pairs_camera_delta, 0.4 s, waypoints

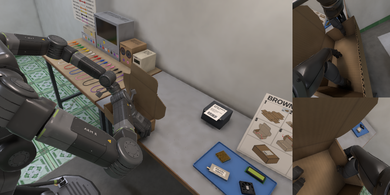R -21 175 958, -8 74 67, 94 28 -20, 9, tips 16 33 122, 24 63 125, 5 51 123, -10 41 62, -21 40 56. L -117 99 1067, -4 79 61, -89 -31 34, 91, tips 16 8 124, 24 -97 126, 6 -99 124, -10 -40 65, -21 -40 58. Base. Camera 1555, 6 -79 -61

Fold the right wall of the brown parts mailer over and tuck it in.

R: position x=+0 y=-1 z=+0 rotation rx=+0.1 ry=-0.3 rz=-0.2 grip=-9 thumb thumb_x=+2 thumb_y=+29 thumb_z=-13 index index_x=-4 index_y=-25 index_z=-9 middle middle_x=-1 middle_y=-19 middle_z=-10 ring ring_x=+0 ring_y=+0 ring_z=-4 little little_x=+0 little_y=+1 little_z=-2 | L: position x=-5 y=+8 z=+8 rotation rx=+0.1 ry=-0.3 rz=+0.7 grip=-15 thumb thumb_x=-1 thumb_y=-4 thumb_z=+1 index index_x=+0 index_y=+0 index_z=+0 middle middle_x=+0 middle_y=+1 middle_z=+1 ring ring_x=+0 ring_y=+0 ring_z=+0 little little_x=+0 little_y=+0 little_z=+0 | base forward=+0 left=+0 turn_left=+0.0
